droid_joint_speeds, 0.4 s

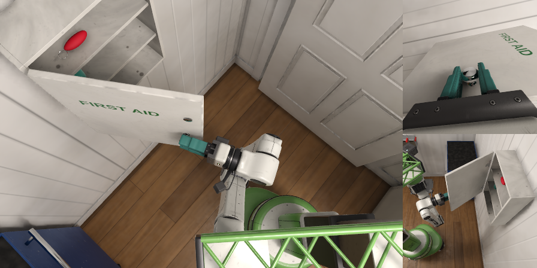R joints 103 40 13 139 -90 99 -91, 429 -311 1434, 92 -40 0, 0 0 100, 33. Torso joints 568. Camera 393 -108 2309, -1 -25 -97, -100 6 0

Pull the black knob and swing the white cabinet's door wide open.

[0.00, -0.01, 0.00, 0.00, 0.00, 0.00, 0.00, 0.22, 0.000]
